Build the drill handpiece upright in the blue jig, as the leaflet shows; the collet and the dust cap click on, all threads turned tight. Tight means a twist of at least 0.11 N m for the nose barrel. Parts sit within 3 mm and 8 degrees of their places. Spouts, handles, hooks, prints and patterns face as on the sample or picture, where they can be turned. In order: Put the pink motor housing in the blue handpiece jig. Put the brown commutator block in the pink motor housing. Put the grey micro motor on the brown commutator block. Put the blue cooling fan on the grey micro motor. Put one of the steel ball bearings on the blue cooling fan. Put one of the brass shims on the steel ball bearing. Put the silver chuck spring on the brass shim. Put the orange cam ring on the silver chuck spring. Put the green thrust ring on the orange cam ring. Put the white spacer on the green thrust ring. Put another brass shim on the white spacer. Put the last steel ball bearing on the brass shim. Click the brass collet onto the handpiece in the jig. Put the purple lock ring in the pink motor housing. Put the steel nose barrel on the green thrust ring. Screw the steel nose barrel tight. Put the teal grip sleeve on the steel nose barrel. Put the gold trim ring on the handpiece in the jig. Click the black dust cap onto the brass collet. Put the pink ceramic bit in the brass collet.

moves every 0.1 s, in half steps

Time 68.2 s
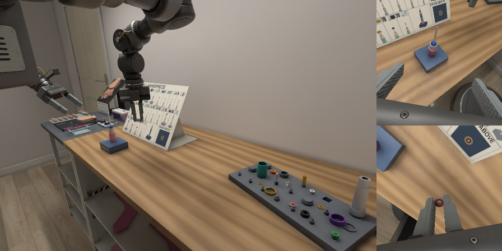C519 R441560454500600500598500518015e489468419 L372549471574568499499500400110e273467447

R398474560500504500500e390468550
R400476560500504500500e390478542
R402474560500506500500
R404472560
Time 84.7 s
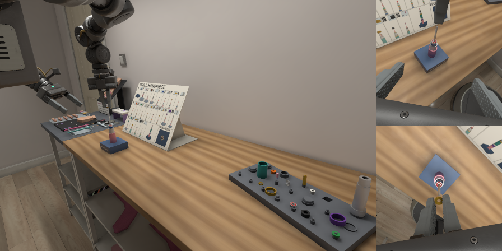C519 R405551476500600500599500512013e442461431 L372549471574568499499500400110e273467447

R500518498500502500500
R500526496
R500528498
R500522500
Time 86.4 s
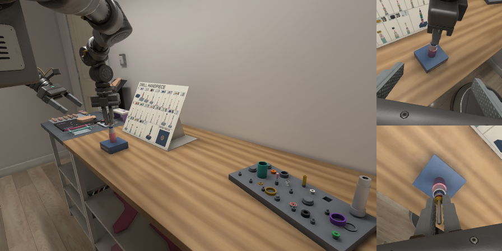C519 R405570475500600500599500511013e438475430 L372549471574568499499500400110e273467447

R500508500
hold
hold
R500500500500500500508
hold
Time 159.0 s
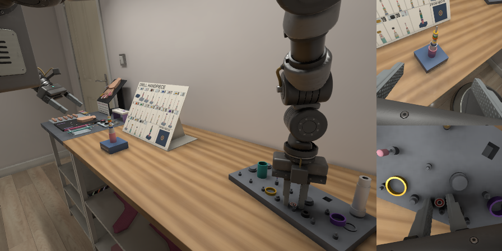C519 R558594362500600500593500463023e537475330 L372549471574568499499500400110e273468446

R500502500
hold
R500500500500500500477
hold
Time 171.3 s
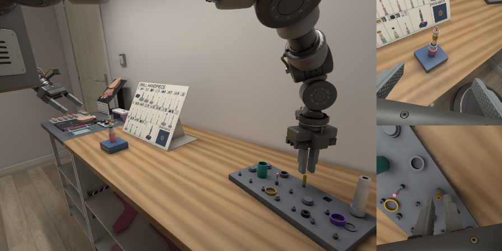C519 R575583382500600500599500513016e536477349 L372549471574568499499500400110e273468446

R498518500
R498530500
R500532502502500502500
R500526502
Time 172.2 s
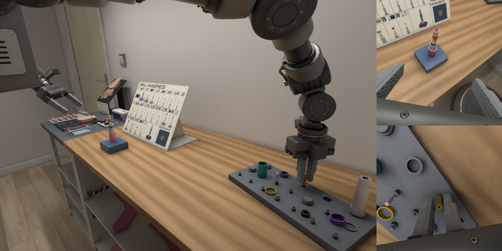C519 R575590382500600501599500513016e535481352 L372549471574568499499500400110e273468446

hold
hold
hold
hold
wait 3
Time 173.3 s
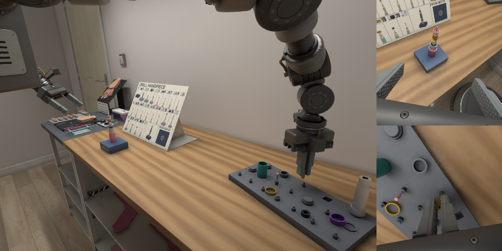C519 R573583383500600501599500513008e536478349 L372549471574568499499500400110e273468446

R437438534
R414452545
R402468554
R398478556
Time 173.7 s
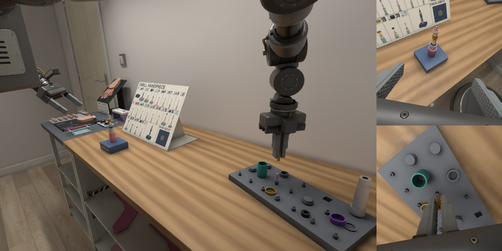C519 R559575391500600501599500513008e537472344 L372549470574568499499500400110e273468446

R398482556
R398484554500502500500
R398482556
R396482556e492490550
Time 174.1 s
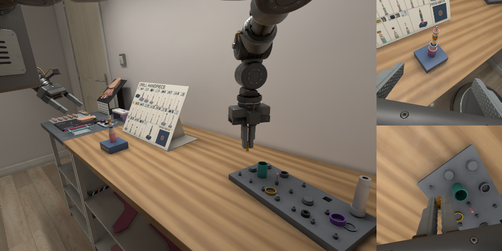C519 R537571403501600501599499512008e536472349 L372549471574568499499500400110e273468446

R396482556
R398482554
R400484554
R400482554
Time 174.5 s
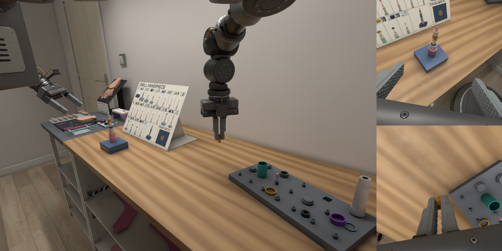C519 R517568414500600501599499512008e534471361 L372550471574568499499500400110e273468446

R398482556e473496581
R396482556e467494587
R398482556e463494585
R398482554e457492586
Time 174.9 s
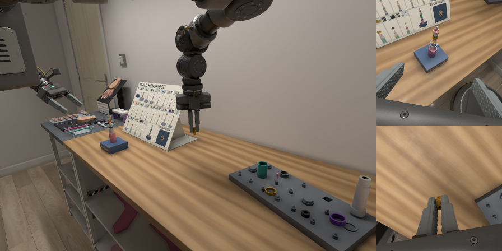C519 R499565424500600501599500512008e528470377 L372549471574568499499500400110e273468446

R400482554
R398480556
R396482554500500502500
R396482554e431478585 Le500500502
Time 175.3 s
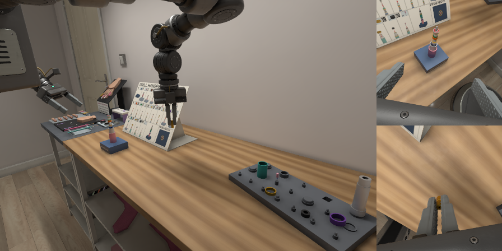C519 R476561436500600501599500512008e517469394 L372549471574568499499500400110e273468446

R398482554e425470583
R400480556
R398482554
R398484554e411482567
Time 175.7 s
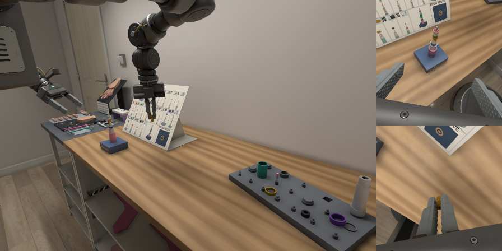C519 R456557447500600500599500512008e502465410 L372550471574568499499500400110e273468446

R398482556e401472564
R400480556e398472558
R398478556
R398484552
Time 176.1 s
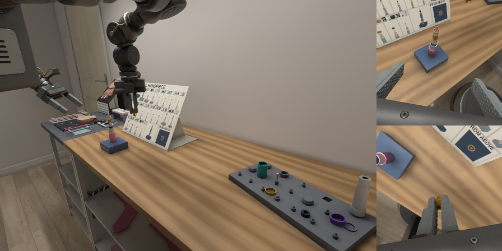C519 R436553459500600500599500512008e482460422 L372549471574568499499500400110e273468446

R398482554
R400482554
R402482554
R406484550
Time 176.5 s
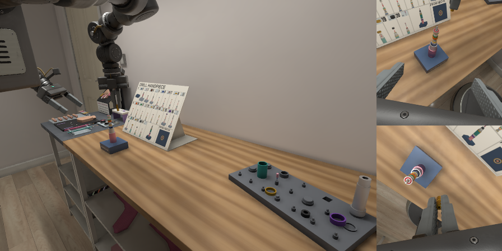C519 R417550470500600500599500512008e461460429 L372550471574568499499500400110e273468446

R420486541
R441490530
R465494519e452496502
R482496511e472494501
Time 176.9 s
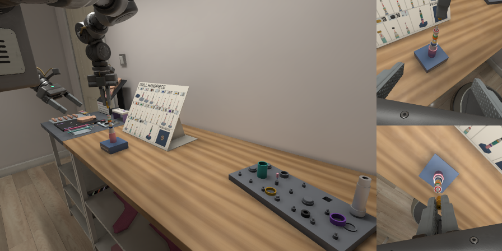C519 R406548475500600501599500512008e445460431 L372549471574568499499500400110e273468446

R494498506e486494499
hold
hold
hold
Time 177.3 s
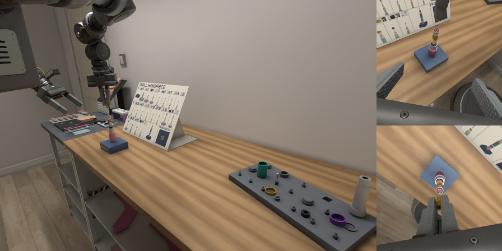C519 R405548476500600501599500512008e443460431 L372549471574568499499500400110e273468446

R500498500
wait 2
R500508500
R500518500
R500526498
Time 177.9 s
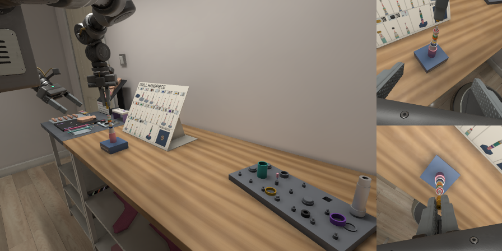C519 R405549476500600501599500512008e443461431 L372549471574568499499500400110e273468446

R500528498
R502522500
R502514500
R500506500
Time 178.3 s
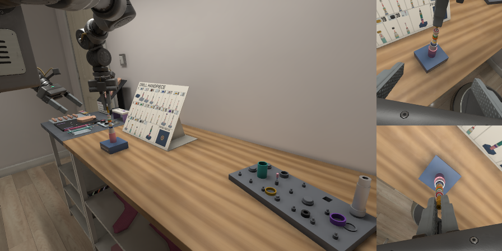C519 R405554476500600501599500512008e442464431 L372549471574568499499500400110e273468446

hold
hold
hold
R500508500
R500516500
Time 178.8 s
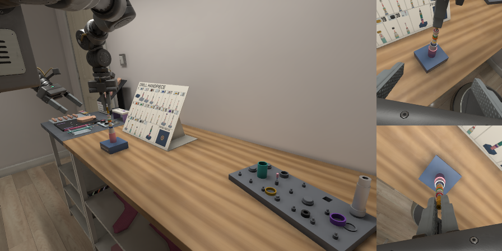C519 R405555476500600501599500512008e442464431 L372549471574568499499500400110e273468446

R500520498
R500518500
R502518500
R500522500
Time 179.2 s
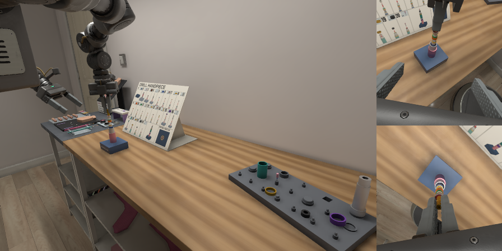C519 R405557476500600501599500512008e442466431 L372549470574568499499500400110e273468446

hold
hold
R502522500
hold
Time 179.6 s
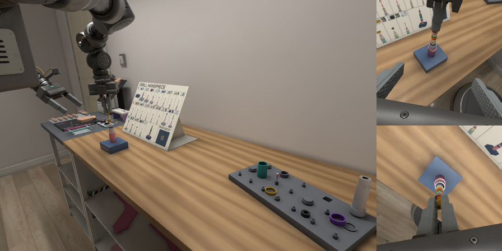C519 R405557476500600502599500512008e442466431 L372549470574568499499500400110e273468446

hold
R502512498
R502502498
R500500500
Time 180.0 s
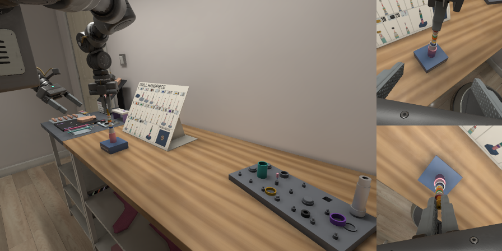C519 R405557476500600501599500512008e442466431 L372550471574568499499500400110e273468446

R500500500500500500510
R500500498500500500507
hold
hold
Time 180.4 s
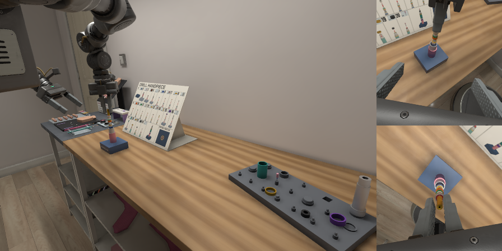C519 R405557476500600501599500512015e442466431 L372549471574568499499500400110e273468446

R500498500
R500488500
R502474500
R504456496
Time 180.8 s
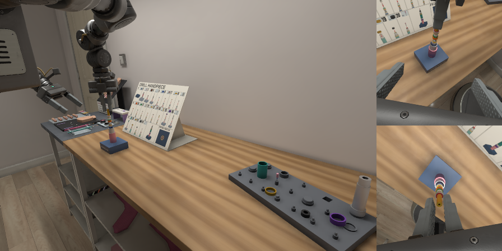C519 R405553476500600501599500512015e443465431 L372549471574568499499500400110e273468446

R512444490
R535448473496500498500e546454496
R560464456494500498500e566446491
R582490441490498498500
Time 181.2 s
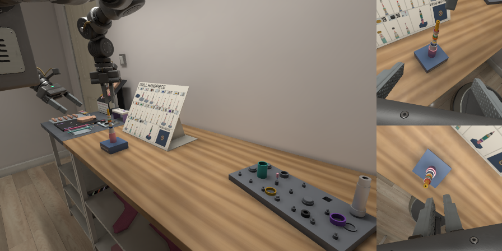C519 R413545470501600499599499512015e451456430 L372550471574568499499500400110e273468446

R593510431490498498500
R595520430488498498500
R595524430490498498522
R595524430488498498500e593504472
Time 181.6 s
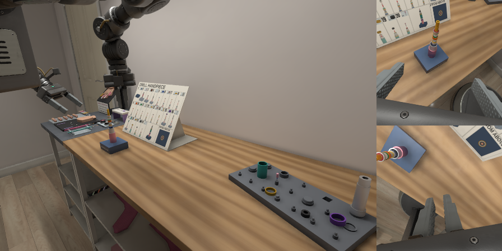C519 R432549456502600492599499514017e470455426 L372549471574568499499500400110e273468446

R595524430490498498500e589504467
R595524430490498498500e581504465
R593524429490498498500
R595524430488498498500
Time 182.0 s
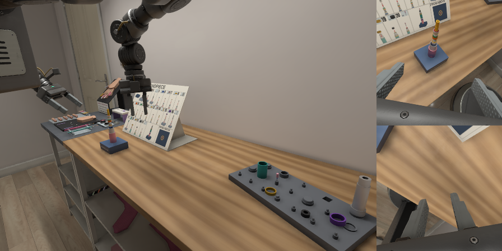C519 R450553442504599486599498515037e488456419 L372549471574568499499500400110e273468446

R595524430488498496500
R595524430490498496500
R595522430490498496500
R595522430490498498500e564506448
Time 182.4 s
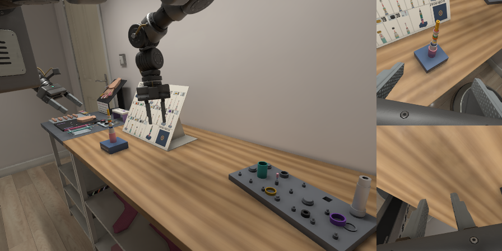C519 R467557430506598480599497516037e502459410 L372549471574568499499500400110e273468446

R595524430490498498500
R595524432490498498500
R593524431490498496500
R593522429490498496500
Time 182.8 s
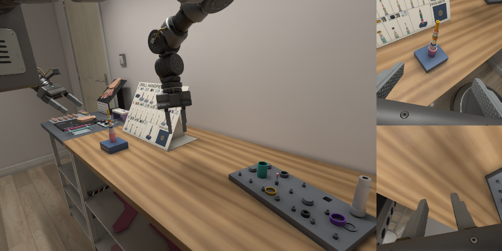C519 R487563414508596473598497518037e514461398 L372549471574568499499500400110e273468446

R595524430490498496500e548506442
R595524430490498498500
R595522430490498498500
R595522430490498496500
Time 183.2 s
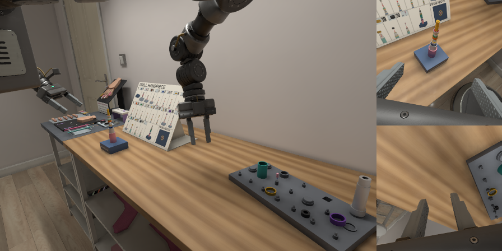C519 R506567400510594466598496520037e523463386 L372549471574568499499500400110e273468446

R595522432490498496500
R595524432490498496500
R593522431490498496500e526508451
R593522429490498496500e522510453
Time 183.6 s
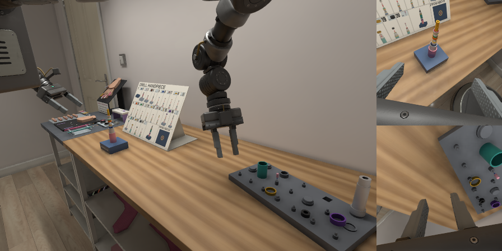C519 R524572386513591460598495521037e529466375 L372549471574568499499500400110e273468446

R595522432490498496500
R595524430490498496500
R595524430490496496500
R595522430492496498500e516532445
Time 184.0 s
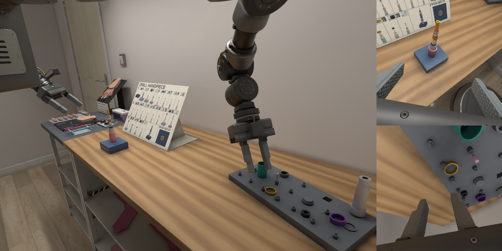C519 R543577372516588454597495523037e532469366 L372549471574568499499500400110e273468446

R595522432492496496500e514538446
R595522428490498496500e510538460
R593522433490498496500e503532472
R593520435490498496500e501534480
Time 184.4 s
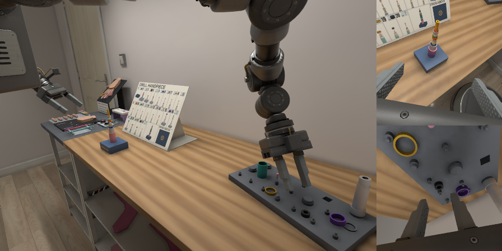C519 R562581358518584449597495525037e534476358 L372549471574568499499500400110e273468446

R586520439492498496500e499536484
R570518447494498496500
R552512460496498498500
R533508477496498498500
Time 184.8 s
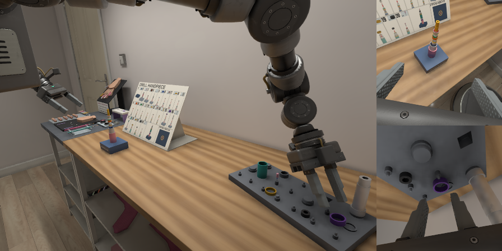C519 R575584348519582446596495526037e534482356 L372549471574568499499500400110e273468446

R518504489498498498500
R508502498
hold
R500500500
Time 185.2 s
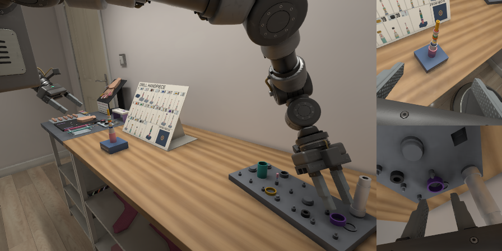C519 R576585348520581445596494527037e534484356 L372549471574568499499500400110e273468446

hold
hold
R498510502
R496522502
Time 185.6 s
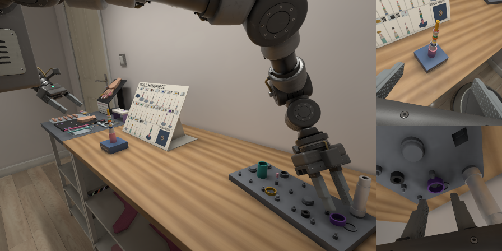C519 R576586348520581445596494527037e534484356 L372549471574568499499500400110e273468446

R498536500
R500538500
R502530498
R500518500
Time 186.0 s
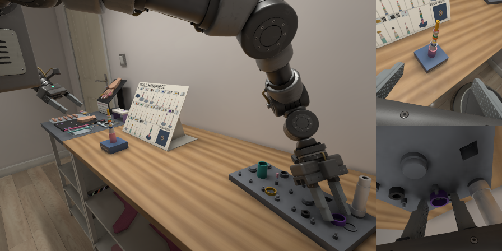C519 R576592347520581445596494527037e532489360 L372549471574568499499500400110e273468446

R500508500
hold
R500500498
R500500498500500500488
hold
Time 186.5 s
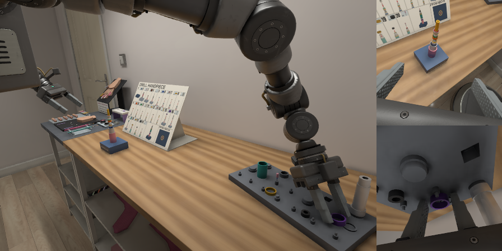C519 R576593347520581445596494527037e531490360 L372549471574568499499500400110e273468446

hold
hold
hold
hold
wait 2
